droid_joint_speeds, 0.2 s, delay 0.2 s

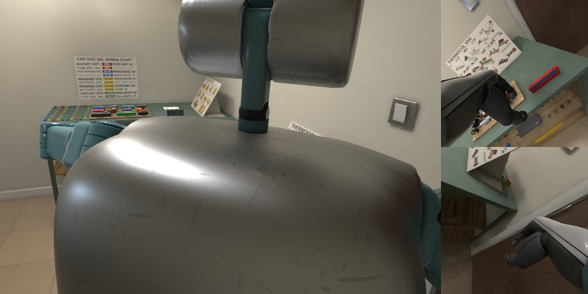R joints -2 36 9 134 28 -88 15, 392 -354 105, 1 -10 -99, 100 0 1, 11, tips 15 28 124, 15 66 125, 6 43 74. L joints 63 71 -72 113 81 -46 -7, 442 270 112, -2 -1 -100, -69 72 1, 25, tips 15 -19 124, 15 -75 126, 6 -43 74. Torso joints 361. Base. Camera -291 -110 600, 85 38 -35, 42 -91 4

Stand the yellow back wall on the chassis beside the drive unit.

[0.02, 0.00, -0.03, -0.01, -0.01, -0.01, 0.01, 0.89, 0.000, 0.000, 0.000, 0.000, 0.000, 0.000, 0.000, 0.000, 0.000, 0.00, -0.01, 0.00, -0.03, 0.02, 0.00, -0.03, 0.73, 0.000, 0.000, 0.000, 0.000, 0.000, 0.000, 0.000, 0.000, 0.000, 0.000, 0.134, -0.173, 0.59]
